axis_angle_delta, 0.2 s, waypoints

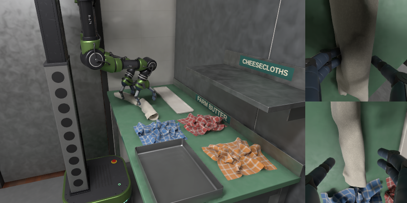R 373 -128 885, 22 1 -97, 97 1 22, 81, tips 0 -50 145, 12 49 147, -12 49 147. L 295 124 830, -6 -3 -100, -91 -41 7, 55, tips 0 36 145, 12 -35 146, -12 -36 147. Base. Camera 36 -1312 1393, 28 88 -39, 95 -31 -1

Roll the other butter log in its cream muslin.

right position: 0.0 0.0 0.0; rotation: 0.54 -0.81 0.23 0.4; gripper: 8.2; thumb: 0.0 0.0 0.0; middle: 0.0 0.0 0.0
left position: 0.1 0.0 0.0; gripper: 3.5; thumb: 0.0 -2.5 -0.6; index: 0.0 2.0 -0.3; middle: 0.0 2.1 -0.4
base: 0.0 0.0 0.0
